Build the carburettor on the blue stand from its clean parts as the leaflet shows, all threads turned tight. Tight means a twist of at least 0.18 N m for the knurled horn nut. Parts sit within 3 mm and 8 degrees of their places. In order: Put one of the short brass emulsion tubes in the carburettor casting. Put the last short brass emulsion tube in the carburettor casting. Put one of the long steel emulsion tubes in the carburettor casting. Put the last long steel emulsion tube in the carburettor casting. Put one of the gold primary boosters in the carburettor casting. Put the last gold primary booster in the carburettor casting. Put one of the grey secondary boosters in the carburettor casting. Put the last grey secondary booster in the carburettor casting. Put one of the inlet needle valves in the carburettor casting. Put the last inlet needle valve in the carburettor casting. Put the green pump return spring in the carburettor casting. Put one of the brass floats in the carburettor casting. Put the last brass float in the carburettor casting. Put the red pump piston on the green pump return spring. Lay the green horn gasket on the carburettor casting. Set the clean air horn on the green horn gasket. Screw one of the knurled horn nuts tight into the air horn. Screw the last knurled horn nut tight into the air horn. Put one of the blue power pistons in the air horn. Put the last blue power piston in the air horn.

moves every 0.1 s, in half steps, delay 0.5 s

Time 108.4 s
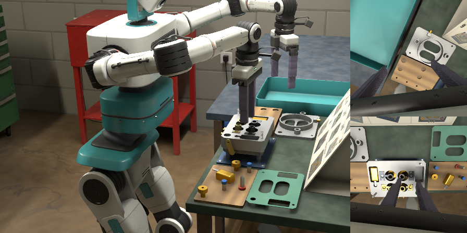C523 R543669635501600500453501412042e491602584 L585666715500600500526500403128e551609781

R464544422500512500500
R471550434498510501500
R475556450498510501500
R485546472
R495530489500504500500
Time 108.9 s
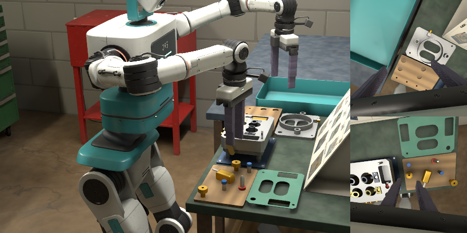C523 R531676611500600500443500418042e472608568 L585666715500600500526500403128e551609781

R501516497
hold
hold
hold
hold
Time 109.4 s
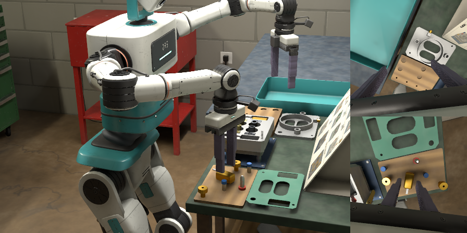C523 R525689597500600500437500423042e459615562 L585666715500600500526500403128e551608781

R498508501
R499516503
R498520501
R500516500
R500508500
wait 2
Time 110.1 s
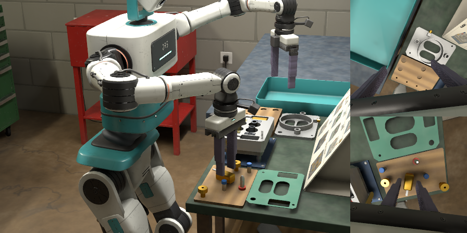C523 R525691597500600500436500423042e459616562 L585666715500600500526500403128e551608781

R500500500500500500480
hold
hold
hold
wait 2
R501492502500500500494
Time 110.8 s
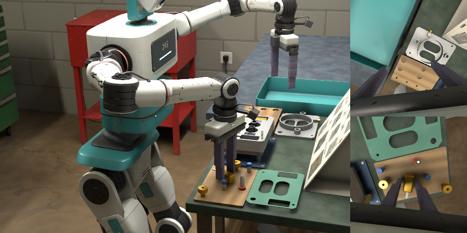C523 R525695597500600500436500423042e459617562 L585666715500600500526500403128e551608781

R502476504500498500500
R508454512500494500500
R521432528498488501500
R529420544498484501500e542460521
R536422553500482500500e550456528
R541428562500480500500e558460535
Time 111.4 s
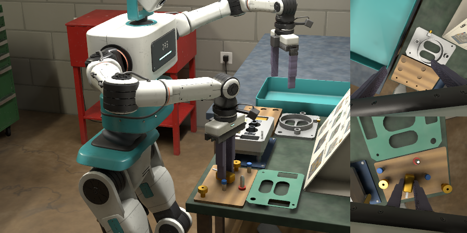C523 R525694598500600500436500423027e459617562 L585666715500600500526500403128e551608781

R545436567500480500500e561464541
R547452570500478500500
R546474568502478499500
R538502557502482499500
R526532538500486500500
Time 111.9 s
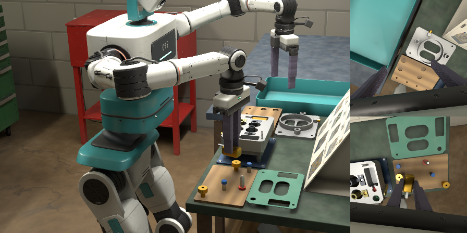C523 R531676606500600499445499416027e468609566 L585666715500600500526500403128e551609781

R515546521500490500500
R507540510501494497500
R501524502
hold
R500502500
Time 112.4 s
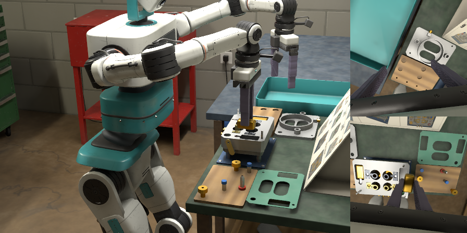C523 R543666624499600499463499407027e485603578 L585666715500600500526500403128e551609781

hold
hold
hold
R499500498
R499502498500498500500
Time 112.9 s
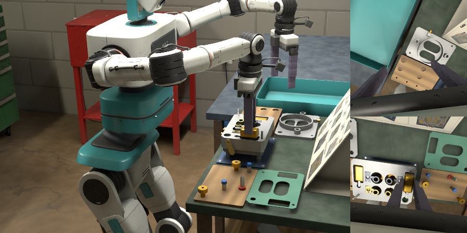C523 R545674627500600499468499405027e488607579 L585666715500600500526500403128e551609781

hold
R502504499
R502506499
R500508500
R498510501
R500510500
R500510500
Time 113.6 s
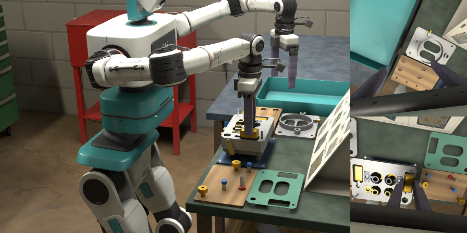C523 R545674627500600499469499405027e488607579 L585666715500600500526500403128e551609781

R500510500
R500506500
R500502500
hold
hold
